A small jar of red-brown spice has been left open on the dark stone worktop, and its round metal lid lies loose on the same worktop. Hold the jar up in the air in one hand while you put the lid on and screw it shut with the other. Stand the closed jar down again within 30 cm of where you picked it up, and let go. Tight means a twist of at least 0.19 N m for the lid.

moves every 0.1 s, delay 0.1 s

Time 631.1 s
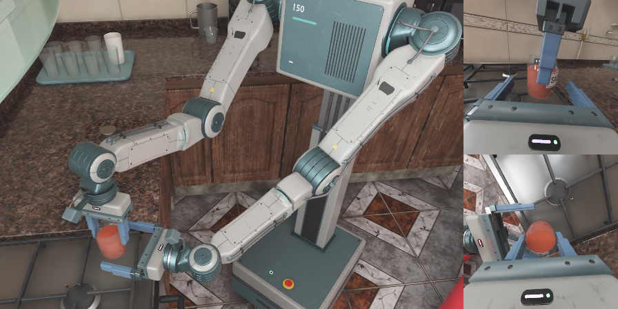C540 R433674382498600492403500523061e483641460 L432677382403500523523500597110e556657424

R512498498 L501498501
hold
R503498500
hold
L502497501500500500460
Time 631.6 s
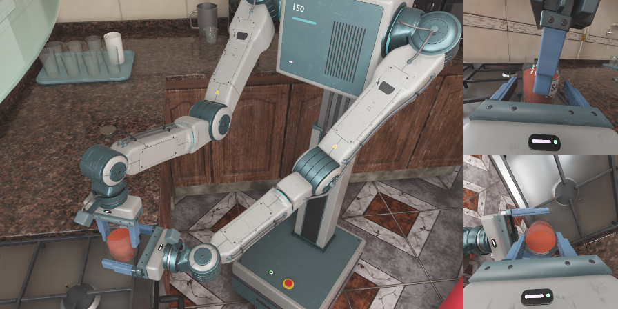C540 R438674380499600492403501524061e486642459 L432677382403500523523500597096e556656424

L502497501500500500460
L502498501500500500460
L502498503500501500490
L502498503500501500490
L502498503499500500490
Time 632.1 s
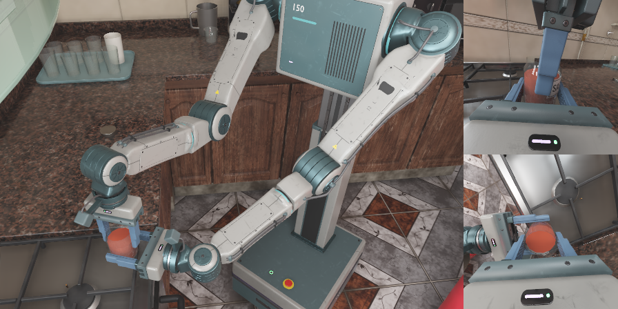C540 R438674381499600493403501524061e486642459 L432677382403500523523500597062e556656424

R501498500499500501500
hold
hold
L502498502500501500500
hold
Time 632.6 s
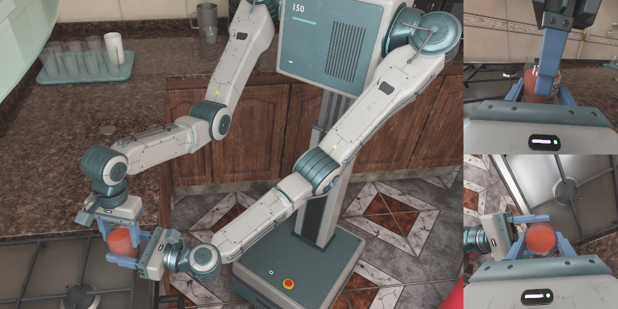C540 R438674381499600492403501524061e487642459 L432677382403500523523500597062e556657424

hold
hold
R500498500499500501523
hold
hold
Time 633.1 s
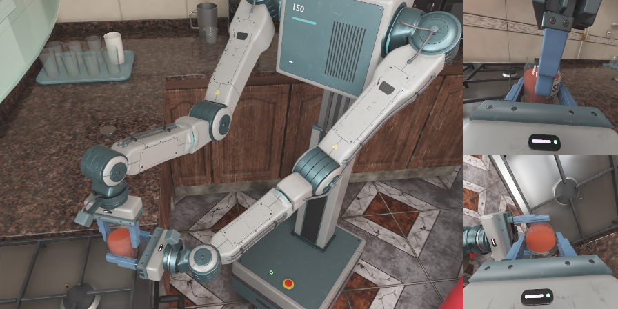C540 R438674381499600492403501524061e487642459 L432677382403500523523500597062e556656424

L502498503500500500500
L501497502
R502499501500500500500
R502498501
R502487501
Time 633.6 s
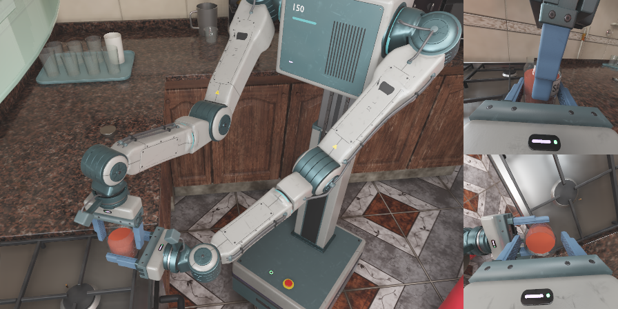C540 R438674380498600492403500524084e487642459 L432678382403500523523500597062e556656424

R501472501
R499460503499500501500
R497457507498500501500
R490466524495496504500
R480478544490491508500
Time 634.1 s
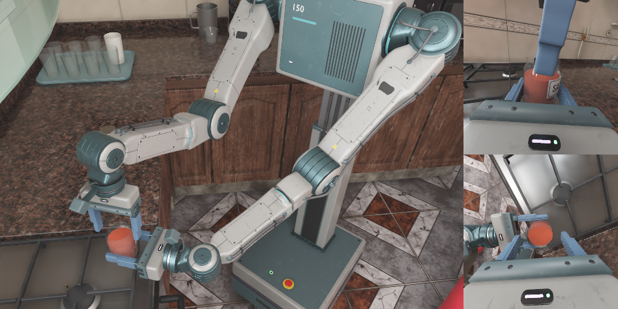C540 R437665381498600491403500524084e486640458 L432677382403500523523500597062e556656424

R473494562489483511500
R469507571491476513520
R469520572497470512500
R468531569502467510500
R467538566505466508500
